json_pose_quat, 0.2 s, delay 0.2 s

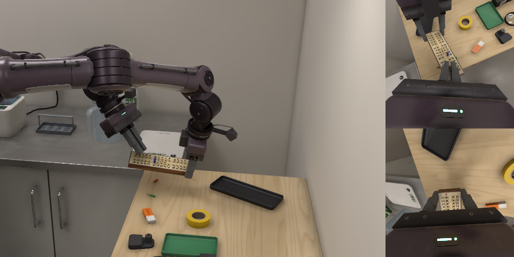R 629 -248 961, -1 30 -95, -55 -80 -24, 56. L 513 -171 1010, 37 -49 -79, -89 -42 -15, 5. Camera -79 -1338 1638, 50 77 -40, 84 -54 3
{"right": {"position": [0.629, -0.248, 0.961], "rotation": [0.142, -0.947, 0.283, 0.050], "gripper": 0.056}, "left": {"position": [0.513, -0.171, 1.010], "rotation": [0.107, 0.786, -0.527, 0.304], "gripper": 0.005}}

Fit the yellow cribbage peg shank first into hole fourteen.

{"right": {"rotation": [0.143, -0.947, 0.283, 0.051], "gripper": 0.040}, "left": {"position": [0.513, -0.169, 1.004], "gripper": 0.000}}
